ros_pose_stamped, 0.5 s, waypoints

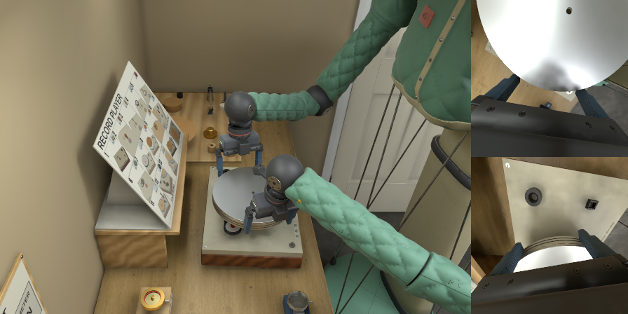R 633 -16 975, -1 17 -98, -98 -18 -3, 110. L 592 205 974, 6 -17 -98, -98 -18 -3, 110. Base. Camera 826 932 1790, -15 -77 -62, -99 16 4
right_pose: {position: {x: 0.6333, y: -0.0164, z: 0.9745}, orientation: {x: -0.767, y: 0.635, z: 0.058, w: 0.066}}
right_gripper: {position: 0.1100}
left_pose: {position: {x: 0.5921, y: 0.2051, z: 0.9738}, orientation: {x: 0.764, y: -0.638, z: 0.078, w: 0.048}}
left_gripper: {position: 0.1100}
base: {forward: 0.0000, left: 0.0000, turn_left: 0.000}

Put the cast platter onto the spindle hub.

right_pose: {position: {x: 0.6317, y: -0.0048, z: 0.9616}, orientation: {x: -0.765, y: 0.635, z: 0.078, w: 0.070}}
left_pose: {position: {x: 0.5928, y: 0.2013, z: 0.9618}, orientation: {x: 0.764, y: -0.637, z: 0.076, w: 0.069}}
base: {forward: 0.0001, left: 0.0001, turn_left: 0.000}
